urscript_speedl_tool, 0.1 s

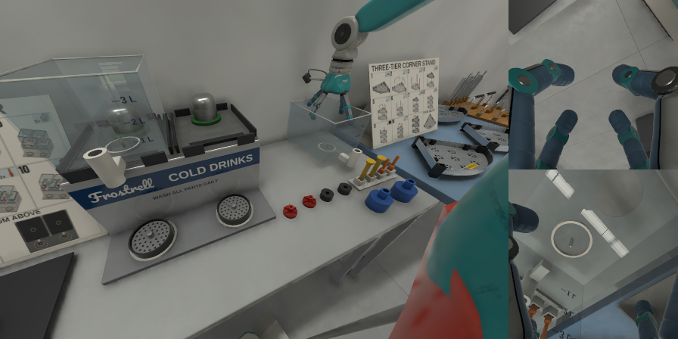R 247 226 558, 1 100 0, 88 -1 47, 114, tips 0 -59 117, 90 0 114, 0 69 125, -90 0 114. L -458 160 -195, -1 100 0, 79 0 62, 45, tips 0 30 123, 29 0 123, 0 -29 123, -29 0 123. Base. Head -38 40. Camera 1103, 0 64 77, 100 0 0

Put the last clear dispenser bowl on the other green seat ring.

speedl(in_tool([0.005, -0.066, -0.174, -0.04, -0.04, 0.07]), a=5) # right
rq_move(0) # right
set_thumb([0.000, 0.000, 0.000]) # right
set_index([0.010, 0.000, -0.031]) # right
set_middle([0.000, 0.000, 0.000]) # right
set_ring([-0.011, 0.000, -0.031]) # right
speedl(in_tool([0.000, 0.000, 0.000, 0.00, 0.00, 0.00]), a=5) # left
rq_move(162) # left
set_thumb([0.000, 0.000, 0.000]) # left
set_index([0.000, 0.000, 0.000]) # left
set_middle([0.000, 0.000, 0.000]) # left
set_ring([0.000, 0.000, 0.000]) # left
set_base([0.000, 0.000, 0.00])
set_head([0.00, 0.00])
